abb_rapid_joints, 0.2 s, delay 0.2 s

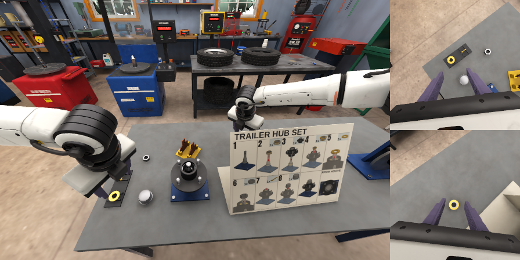R joints 106 29 -124 84 -96 69 103, 592 -258 894, 26 -28 -93, -73 -69 0, 58. L joints 106 45 -102 135 -92 99 150, 347 225 962, 16 30 -94, 88 -48 0, 70. Torso joints 361. Base. Camera 153 -4 1337, 74 -3 -67, -5 -100 0
T_ROB_R: MoveAbsJ [105.6,28.7,-124.4,83.8,-95.9,69.0,103.1], vmax, fine, tool0;
T_ROB_R: g_MoveTo 58.1;
T_ROB_L: MoveAbsJ [106.0,44.6,-102.1,134.5,-92.2,98.6,149.5], vmax, fine, tool0;
T_ROB_L: g_MoveTo 70.1;
Set_torso [361.3];
Set_base [0.0,0.0,0.0];

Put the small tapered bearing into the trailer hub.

T_ROB_R: MoveAbsJ [105.6,28.7,-124.5,83.7,-96.0,69.0,103.1], vmax, fine, tool0;
T_ROB_L: MoveAbsJ [103.5,55.0,-106.4,129.6,-94.9,95.1,152.0], vmax, fine, tool0;
